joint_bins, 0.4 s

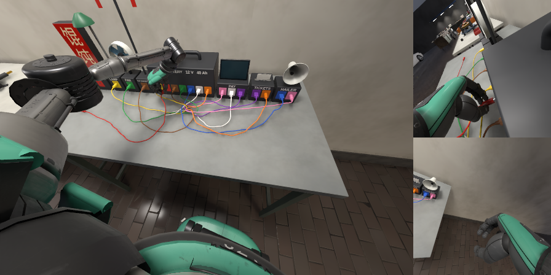R joints 102 79 -40 111 -97 113 -140, 394 -386 415, 1 1 -100, 96 -27 0, 24, tips 15 27 124, 24 66 125, 6 66 125, -10 40 66, -21 39 59. L joints 91 45 -92 63 54 -101 128, 591 456 62, 9 8 -99, 33 -94 -5, 6, tips 15 -35 125, 24 -57 125, 6 -55 126, -10 -43 56, -22 -42 51. Torso joints 230. Base. Head 21 46. Camera 134 29 452, 54 25 -80, 36 -93 -5

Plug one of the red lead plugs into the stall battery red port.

128 128 128 128 128 128 128 63 128 128 128 128 128 128 128 128 128 128 128 128 128 128 128 125 117 128 107 126 136 122 0 128 128 128 128 128 128 128 128 128 128 128 128 128 128 128 128 128 128 128 128 128
